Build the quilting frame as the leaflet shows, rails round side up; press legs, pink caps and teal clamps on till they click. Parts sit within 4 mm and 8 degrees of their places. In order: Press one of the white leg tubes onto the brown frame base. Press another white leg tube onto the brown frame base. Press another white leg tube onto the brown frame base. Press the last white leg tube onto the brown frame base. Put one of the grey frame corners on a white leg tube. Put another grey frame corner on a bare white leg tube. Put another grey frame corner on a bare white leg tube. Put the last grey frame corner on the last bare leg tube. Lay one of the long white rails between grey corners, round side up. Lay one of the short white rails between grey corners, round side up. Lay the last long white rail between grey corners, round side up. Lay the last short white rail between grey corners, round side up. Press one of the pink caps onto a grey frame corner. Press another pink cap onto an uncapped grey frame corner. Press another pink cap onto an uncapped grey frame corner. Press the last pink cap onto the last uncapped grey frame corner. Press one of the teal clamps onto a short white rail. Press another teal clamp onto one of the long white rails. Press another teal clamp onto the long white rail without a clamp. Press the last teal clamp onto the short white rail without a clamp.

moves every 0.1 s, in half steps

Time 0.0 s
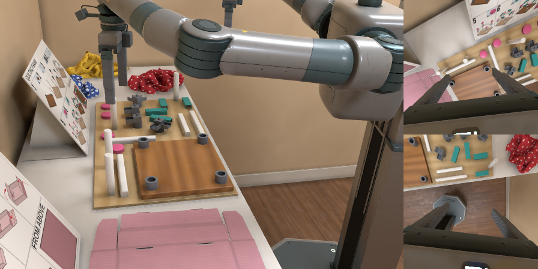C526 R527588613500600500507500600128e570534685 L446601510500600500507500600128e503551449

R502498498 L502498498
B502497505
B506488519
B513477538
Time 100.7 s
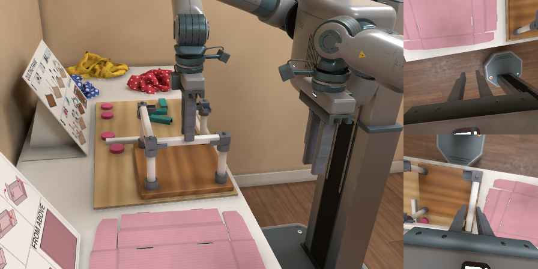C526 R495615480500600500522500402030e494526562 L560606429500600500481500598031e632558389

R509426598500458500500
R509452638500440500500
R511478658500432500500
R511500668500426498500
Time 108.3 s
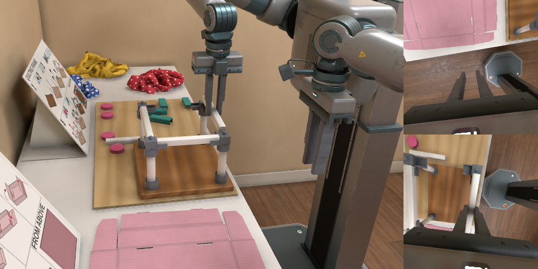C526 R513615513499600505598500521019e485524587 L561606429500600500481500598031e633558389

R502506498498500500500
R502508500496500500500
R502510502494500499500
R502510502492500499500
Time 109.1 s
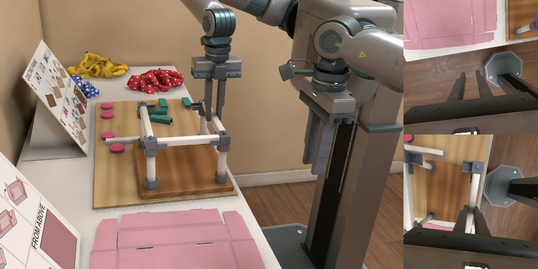C526 R513619512500600500598500521019e484527589 L561606429500600500481500598031e633558389

R502512504
R502512502
R502512502
R502512504
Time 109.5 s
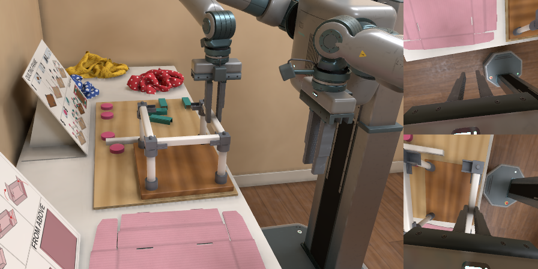C526 R513620512500600500598500521019e484528589 L561606429500600500481500598031e633558389

R502498502
hold
hold
hold
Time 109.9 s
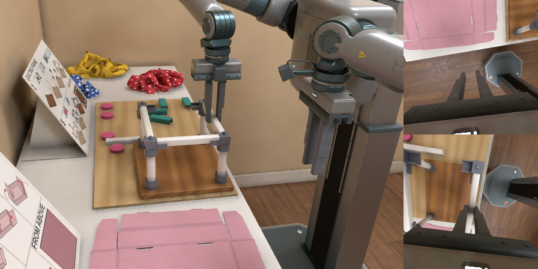C526 R513620512500600500598500521019e484528589 L560606429500600500481500598031e632558389

hold
hold
R502498504500500500511
hold
hold
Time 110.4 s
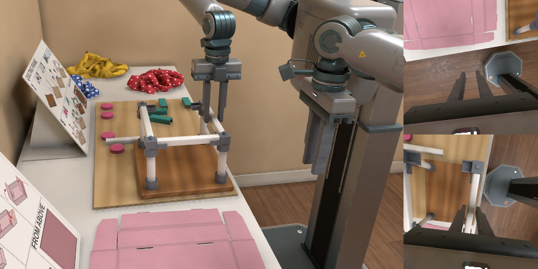C526 R513620512500600500598500521030e484528589 L561606429500600500481500598031e633558389

hold
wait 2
R498472504500498500500
R489446507500492500500
R453432523500470500500
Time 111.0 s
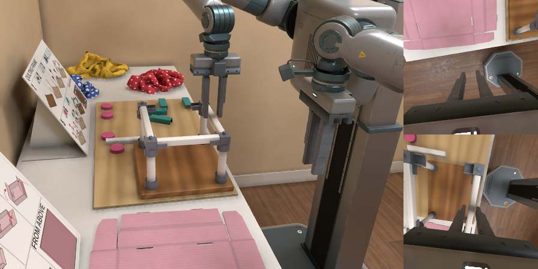C526 R512615513500600500597500523030e484526590 L561606429500600500481500598031e633558389

R417440543500444500500
R383460559500422500500
R368478566500412500500
R364490567502408500500e483540583
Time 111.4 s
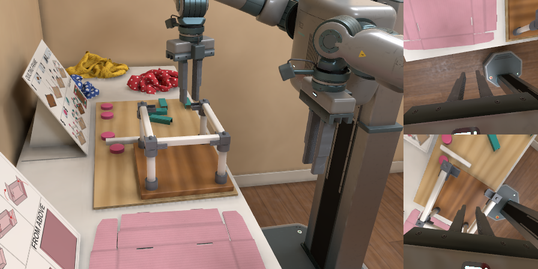C526 R492608522500600499578500562030e482528604 L560606429500600500481500598031e632558389

R364492567502406500500e488536573
R364492567502406502500
R364492567500406502500
R362494567500408502500
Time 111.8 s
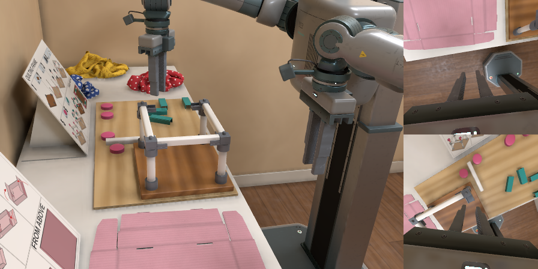C526 R469607533501600500535500594030e480535616 L561606429500600500481500598031e633558389

R364500567500408502500
R370522564502414502500
R387552556502422502500
R423596538502448502500e490562503
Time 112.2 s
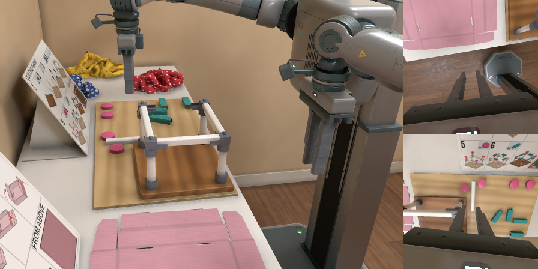C526 R448612543501600500487500599030e479542622 L561606429500600500481500598031e633558389

R461630522500472502500
R489648509
R500644502
R502622500
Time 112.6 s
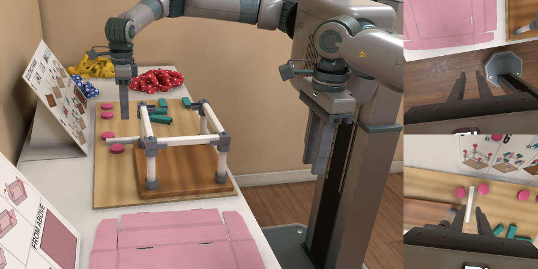C526 R445636544501600500479500598030e477555623 L561606429500600500481500598031e633558389

R502600500500500502500
R502570500
R502546502
R502522502
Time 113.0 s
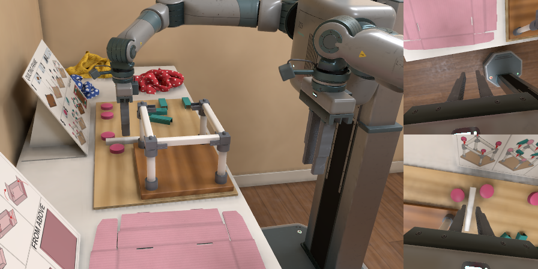C526 R445648544500600500479500598030e477563622 L561606429500600500481500598031e633558389

hold
hold
hold
R502510500
R502524498
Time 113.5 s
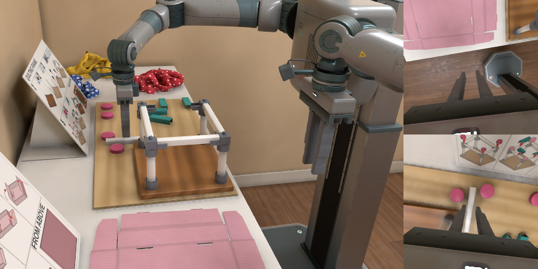C526 R445649544500600500479500598030e477564622 L561606429500600500481500598031e633558389

R504534498
R502532500
R502524502
R502516502
